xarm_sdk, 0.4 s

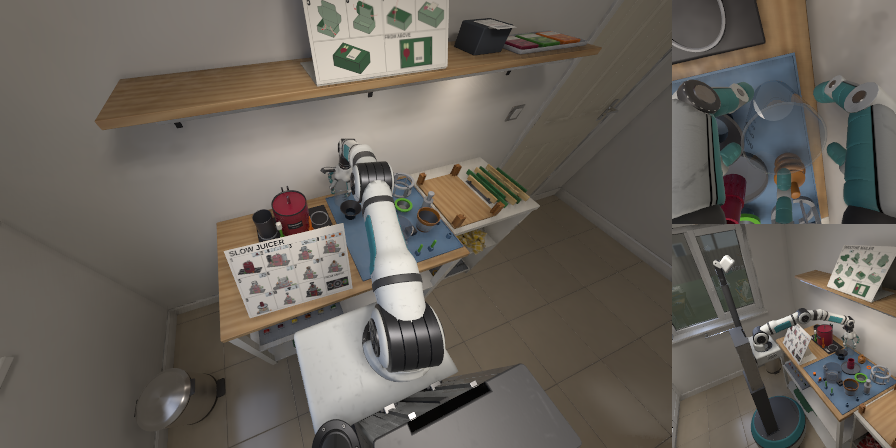R 812 -162 127, 17 2 -99, 40 -92 5, 103, tips 0 -60 146, 56 -18 146, 35 48 147, -35 48 147, -57 -18 146. Base. Head -20 52. Camera 15 160 912, 58 -21 -79, -34 -94 0
arm.set_servo_cartesian([812.2, -161.9, 126.9, 176.8, -9.4, 24.1])
arm.set_gripper_position(555)
arm.move_thumb(0.0, -59.9, 146.4)
arm.move_index(56.5, -18.4, 146.5)
arm.move_middle(35.0, 48.0, 146.6)
arm.move_ring(-34.9, 48.1, 146.5)
arm.move_little(-56.6, -18.2, 146.3)
base.move(0.0, 0.0, 0.0)
head.move(-20.0, 52.0)

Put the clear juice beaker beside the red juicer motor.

arm.set_servo_cartesian([812.4, -162.0, 126.8, 176.8, -9.4, 24.1])
arm.set_gripper_position(429)
arm.move_thumb(0.0, -49.0, 146.4)
arm.move_index(45.3, -14.8, 146.5)
arm.move_middle(28.7, 39.6, 146.6)
arm.move_ring(-28.5, 39.7, 146.5)
arm.move_little(-46.8, -15.1, 146.3)
